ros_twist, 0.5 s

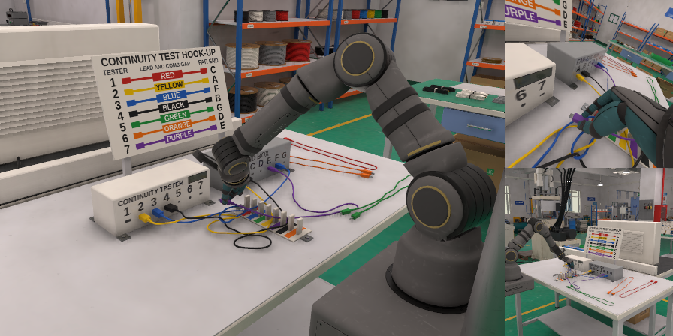R 566 -9 50, 41 6 -91, 13 -99 0, 1, tips 13 29 104, 14 49 106, 5 38 53. Base. Camera -137 669 525, 63 -68 -37, -72 -69 3

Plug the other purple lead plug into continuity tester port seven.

twist: {linear: {x: 0.059, y: 0.001, z: -0.016}, angular: {x: 0.00, y: 0.01, z: -0.10}}
gripper: {position: 0.000}
thumb: {thumb_x: 0.000, thumb_y: 0.000, thumb_z: 0.000}
index: {index_x: 0.000, index_y: 0.000, index_z: 0.000}
middle: {middle_x: 0.000, middle_y: 0.000, middle_z: 0.000}
cmd_vel: {linear: {x: 0.000, y: 0.000}, angular: {z: 0.000}}
